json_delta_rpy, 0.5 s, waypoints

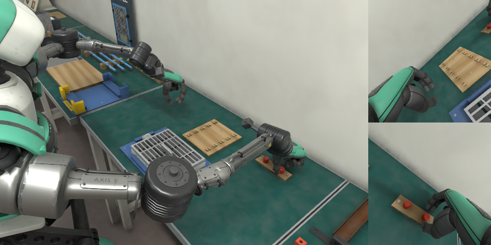R 748 -177 29, 5 2 -100, 97 25 5, 30, tips 15 25 124, 24 69 125, 7 69 125, -10 40 66, -22 39 60. L 539 193 122, 0 -1 -100, -100 -10 0, 18, tips 15 -30 125, 24 -64 125, 6 -63 126, -10 -40 66, -21 -39 59. Base. Camera 215 -658 670, 32 75 -58, 92 -40 -2

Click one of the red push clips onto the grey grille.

{"right": {"position": {"x": 0.0, "y": -0.1, "z": -0.2}, "thumb": {"thumb_x": 0.1, "thumb_y": -0.3, "thumb_z": 0.1}, "index": {"index_x": 0.0, "index_y": 0.1, "index_z": 0.0}, "middle": {"middle_x": 0.0, "middle_y": 0.3, "middle_z": -0.2}, "ring": {"ring_x": 0.0, "ring_y": 0.0, "ring_z": 0.1}, "little": {"little_x": 0.3, "little_y": 0.0, "little_z": -0.4}}, "left": {"position": {"x": 28.6, "y": 47.8, "z": 0.1}, "rotation": {"roll": -0.1, "pitch": 0.3, "yaw": -0.3}, "thumb": {"thumb_x": 0.1, "thumb_y": -0.5, "thumb_z": 0.1}, "index": {"index_x": 0.0, "index_y": -0.1, "index_z": 0.0}, "middle": {"middle_x": -0.1, "middle_y": 0.7, "middle_z": 0.0}, "ring": {"ring_x": -0.2, "ring_y": 0.1, "ring_z": -0.7}, "little": {"little_x": 0.3, "little_y": 0.1, "little_z": -0.1}}, "base": {"forward": 0.0, "left": 0.1, "turn_left": 0.0}}
